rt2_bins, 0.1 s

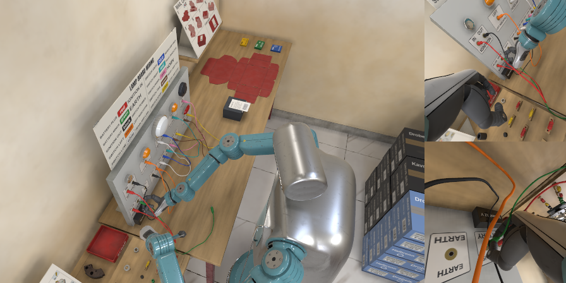R 661 41 99, 100 1 -6, -5 71 -71, 0, tips 17 35 106, 19 56 109, 6 45 63. L 513 211 170, 1 0 -100, -90 43 -1, 13, tips 18 -27 107, 18 -66 107, 6 -44 74. Base. Camera 157 573 1329, 20 -61 -77, -95 -32 0

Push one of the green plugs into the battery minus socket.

0 130 128 128 128 128 128 255 128 128 128 128 128 128 128 128 128 128 128 128 128 128 128 221 128 128 128 128 128 128 128 128 128 128 128 128
